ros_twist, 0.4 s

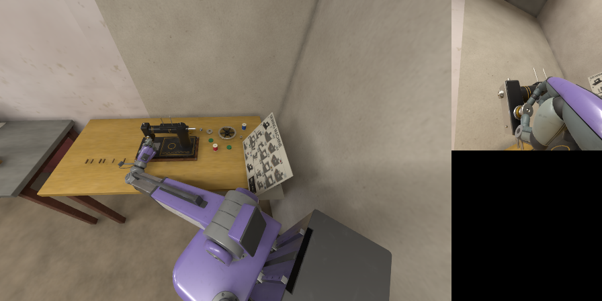R 742 -147 946, 69 -71 -13, -45 -57 69, 2, tips 17 31 104, 18 64 105, 7 33 70, -8 29 64, -17 31 56. Base. Head -55 52. Camera -1 110 1669, 35 -50 -79, -82 -58 0

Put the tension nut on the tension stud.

twist: {linear: {x: -0.002, y: 0.004, z: 0.003}, angular: {x: -0.12, y: 0.03, z: -0.07}}
gripper: {position: 0.003}
thumb: {thumb_x: -0.006, thumb_y: -0.021, thumb_z: 0.009}
index: {index_x: -0.001, index_y: 0.012, index_z: 0.004}
middle: {middle_x: 0.000, middle_y: 0.000, middle_z: 0.000}
ring: {ring_x: -0.001, ring_y: 0.000, ring_z: 0.003}
little: {little_x: -0.003, little_y: 0.001, little_z: -0.003}
cmd_vel: {linear: {x: 0.000, y: 0.000}, angular: {z: 0.000}}
head: {pan: 0.00, tilt: 0.00}
